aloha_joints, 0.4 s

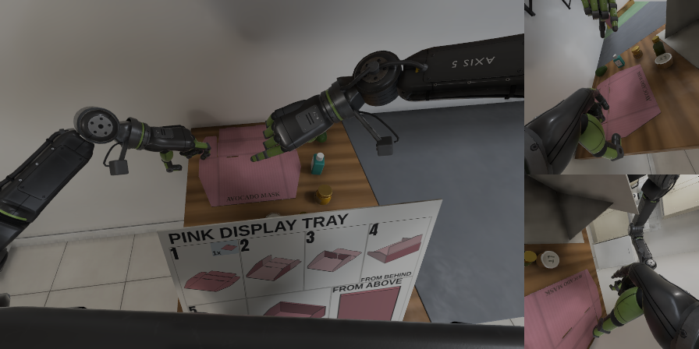R joints 114 37 -125 109 -24 30 68, 426 -19 194, 38 37 -85, -61 79 8, 72, tips 15 -12 123, 15 105 124, 6 44 75, -10 40 66, -22 39 60. L joints 29 53 -30 107 87 -64 -37, 450 196 90, 7 -16 -99, -40 90 -17, 33, tips 16 -14 109, 15 -80 109, 6 -43 75, -10 -40 66, -21 -39 59. Torso joints 458. Base. Head 2 56. Camera 95 3 575, 56 2 -83, 3 -100 0
[0.512, 0.917, -0.527, 1.861, 1.517, -1.119, -0.649, 0.34, 0.016, -0.014, 0.109, 0.015, -0.080, 0.109, 0.006, -0.043, 0.075, -0.010, -0.040, 0.066, -0.021, -0.039, 0.059, 1.997, 0.653, -2.178, 1.907, -0.423, 0.532, 1.179, 0.75, 0.015, -0.012, 0.123, 0.015, 0.105, 0.124, 0.006, 0.044, 0.075, -0.010, 0.040, 0.066, -0.022, 0.039, 0.060, 0.458, 0.000, 0.000, 0.000, 0.034, 0.973]

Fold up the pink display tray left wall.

[0.511, 0.918, -0.526, 1.862, 1.518, -1.118, -0.649, 0.34, 0.016, -0.014, 0.109, 0.015, -0.080, 0.109, 0.006, -0.043, 0.075, -0.011, -0.040, 0.066, -0.021, -0.039, 0.060, 1.906, 0.373, -2.286, 1.694, -0.401, 0.385, 1.344, 0.75, 0.015, -0.012, 0.123, 0.015, 0.106, 0.124, 0.006, 0.044, 0.075, -0.010, 0.040, 0.067, -0.021, 0.039, 0.060, 0.458, 0.000, 0.000, 0.000, 0.035, 0.973]
